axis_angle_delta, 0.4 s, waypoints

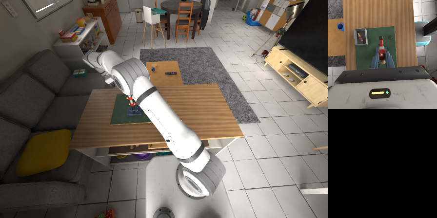R 595 344 1062, -1 -49 -87, -100 1 1, 16. Base. Camera -2 143 1580, 60 -6 -80, -9 -100 0

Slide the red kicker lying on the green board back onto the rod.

position: 1.4 -0.3 -0.2; rotation: -0.48 -0.69 -0.54 0.6; gripper: 0.8
base: 0.0 0.0 0.0
